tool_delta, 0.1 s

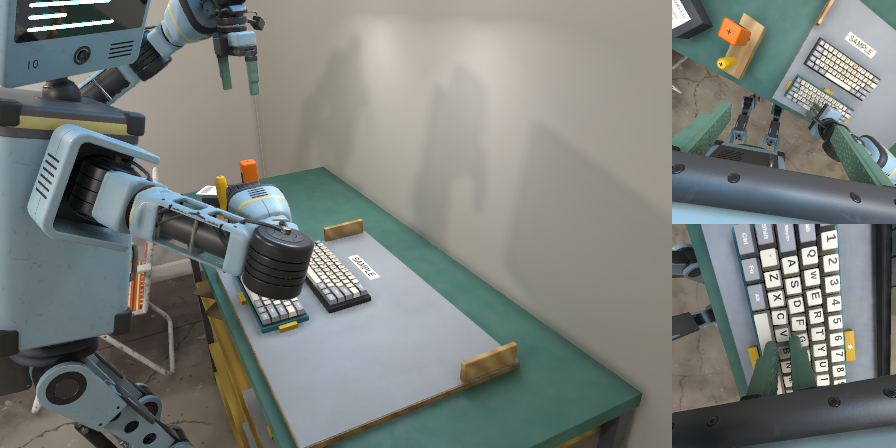R -221 598 1005, -5 99 16, 89 -2 45, 14. L -235 200 1198, 0 100 0, 66 0 -75, 110. Base. Camera 1516, -2 43 90, 100 5 0

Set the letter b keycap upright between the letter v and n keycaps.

R500500500500500500495 L500500500 B500500500
